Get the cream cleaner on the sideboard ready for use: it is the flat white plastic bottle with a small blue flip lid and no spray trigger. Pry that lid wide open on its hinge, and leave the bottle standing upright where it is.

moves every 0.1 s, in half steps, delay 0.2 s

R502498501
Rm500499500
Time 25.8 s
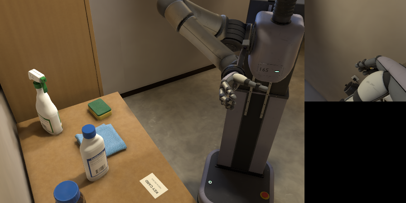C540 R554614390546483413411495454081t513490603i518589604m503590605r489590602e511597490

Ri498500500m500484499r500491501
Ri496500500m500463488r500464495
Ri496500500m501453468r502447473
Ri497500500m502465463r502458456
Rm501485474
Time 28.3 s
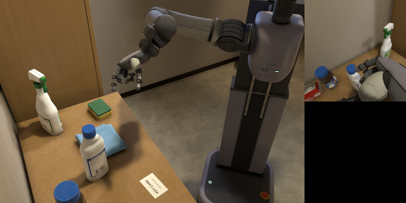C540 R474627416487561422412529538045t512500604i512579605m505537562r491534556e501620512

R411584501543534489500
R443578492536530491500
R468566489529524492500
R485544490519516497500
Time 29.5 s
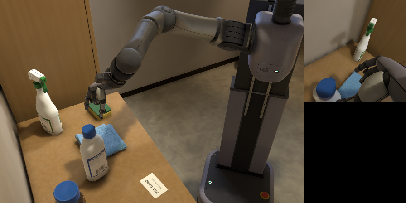C540 R451649417477587456432517571045t512500604i512579605m505537562r491534556e505610490

R498528462500498500500t500503500i500497500m500500501r500501500
R493534458500498500500t501510500i501491500m500500499r500500499
R489532461t500498500i500502500m500500501r500500501
R488528470
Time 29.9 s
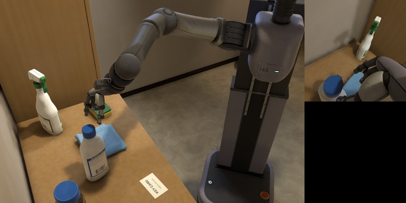C540 R450653413477587456431518570037t513505605i513574606m505536562r491534555e506610486

R493520480
R495512490
R500504496
hold
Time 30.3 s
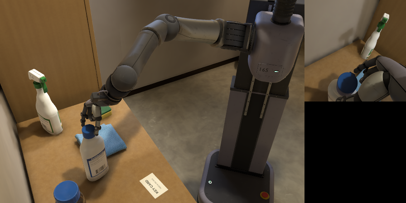C540 R448658408478587456431518570040t513504605i513575606m505536563r491534556e507613479

hold
R502498501
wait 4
R504496501
hold
R504496501
hold
hold
Rt500507500i500494500
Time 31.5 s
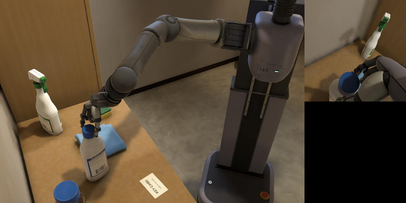C540 R448658407477587456431518570040t513503605i513576606m505536563r491534556e508613478

R501498503t500510500i500491500
Rt500510500i500491500
Rt500509500i500491500
Rt500501499i500498499m500500499r500500499
Rt500508498i501491498m500500498r500500498
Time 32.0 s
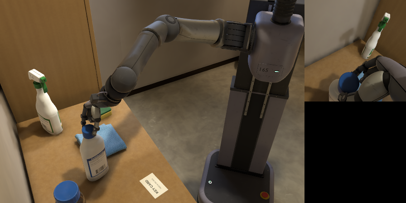C540 R448658408478587456431518570027t513512605i513567606m505536563r491534556e507613479

Rt501518496i502482496m500500497r500500497
R504496501501500503500t502525494i503477494m500500497
R504496500509500510500m500500497r500500498
R508496497517500517500t503528492i503475492m500500497r500500498
R511494494523500524500r500500498
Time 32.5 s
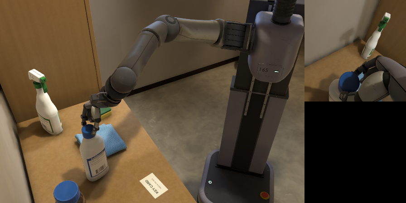C540 R448658407478587456431518570022t512515604i513562605m505537560r491534554e507613479

R512494492526500527500m500500497r500500498
R512494492529500529500i503474492r500500498
R511494494528500528500
R510494495520500521500t500525493m500500498r500501498
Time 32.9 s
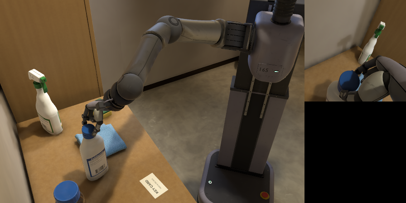C540 R448658407469588464430504571021t514516604i513562605m505537557r491534551e510612474

R506494500510500513500t498524494r500501498
Rt499521495i503479494m500501498
Rt499516496i503484496r500501498
Rt499514497i503485497
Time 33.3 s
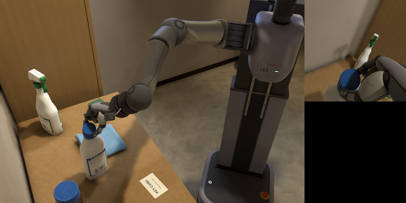C540 R449657406456587477430483570018t514518604i512560605m505537554r491535549e512612469

Rt498512497i502487497r500501499
R502492501497500497500t499506499i501493499
R500478500491500490500t501500500i499500500r500499501
R503466497485500483500t501499500i500501500r500499501
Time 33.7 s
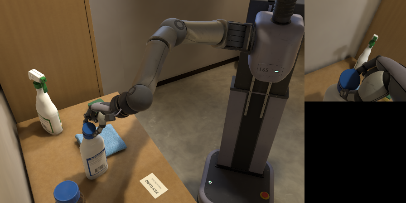C540 R449657406456587477431483570018t514518604i513560605m505538553r491536547e512612469

R515454489481500482500t501498500i499503500
R527456481479500481500t501497500i500504500
R534462473479500481500t500492500i500508500m500499502r500500502
R536470469480500479500t499487500i500513500m500499506r500499505
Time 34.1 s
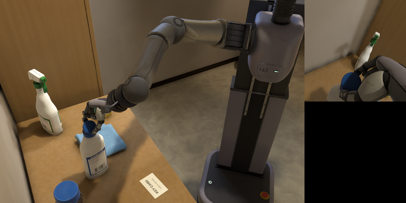C540 R449654406461588473430491571021t514516604i512561605m505538553r491535547e512610471

R537478465482500480500i501510500m500499506
R537486467482500480500m500500505r500499505
R533494470481500482500m500500504
R528502477482500484500i500501500
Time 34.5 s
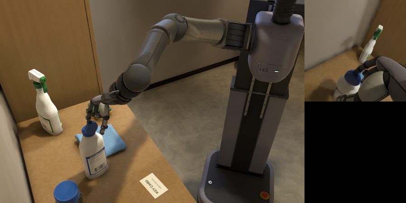C540 R456648400473588461430510571038t513505605i512574605m505536558r492534552e513609470

R523508481m500500502r500500501
R519512486r500500501
R514510491
R511506494
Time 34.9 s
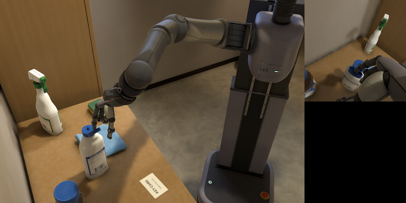C540 R461648395481586452432523569042t513502604i513576605m505536562r492534555e514609470

hold
hold
R502500501
hold
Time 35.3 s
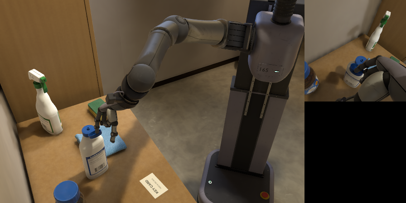C540 R462649393481586452432524569042t513502604i513577605m505536562r492534555e514609469

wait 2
R498482506t500496500i500504500
R495464513t500488499i500513498
R497436529i500513498
R506418545i500508499
R519410561i500501500
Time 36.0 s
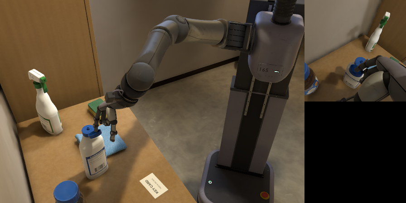C540 R462647394481586452432524569050t513497604i513582605m505536562r492534555e514609469

R531416568t500499500
R536432561
R532450549
R521470530
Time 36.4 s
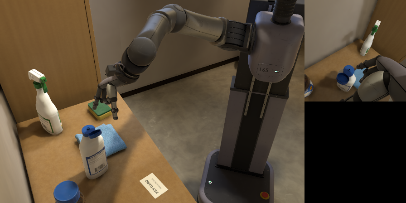C540 R464634402481585452431524569060t513490603i513589604m505536562r492534555e512603478

hold
hold
R504498501
hold
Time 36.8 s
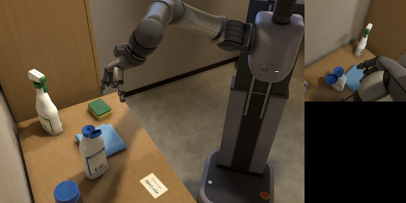C540 R468627409481585451432524569061t513489603i513589604m505536562r492534555e511600485

hold
hold
hold
hold
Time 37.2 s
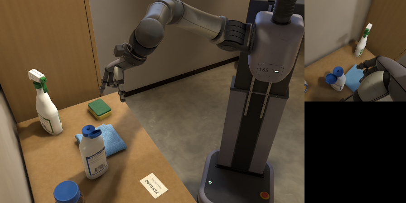C540 R468627409481586452432524569061t513489603i513589604m505536562r492534555e511600485

hold
hold
hold
hold
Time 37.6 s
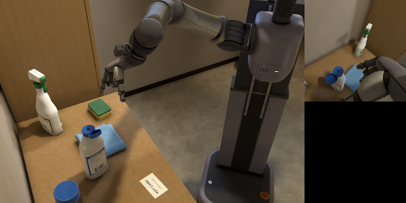C540 R468627409481586452432524569061t513489603i513589604m505536562r492534555e511600485

hold
hold
hold
hold
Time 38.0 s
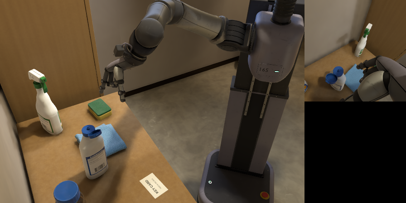C540 R468627409481586452432524569061t513489603i513589604m505536562r492534555e511600485

done
